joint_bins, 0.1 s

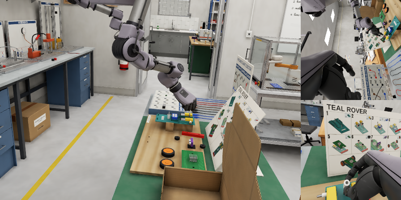R joints -29 1 103 142 50 -75, 295 -253 129, 41 14 -90, 22 -97 -5, 2, tips 14 33 124, 21 56 125, 5 44 63, -12 43 56, -28 40 51. L joints -24 75 109 158 -45 -159, 397 311 430, 75 -44 -50, 33 90 -30, 23, tips 15 -20 124, 23 -73 126, 5 -43 74, -11 -40 66, -27 -37 59. Torso joints 789. Base. Camera -700 -1116 597, 61 73 -31, 78 -63 6

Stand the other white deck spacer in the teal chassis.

129 128 125 127 127 129 1 128 128 128 128 128 128 128 128 128 128 128 128 128 128 128 128 128 128 128 128 128 59 128 128 128 128 128 128 128 128 128 128 128 128 128 128 128 128 128 128 128
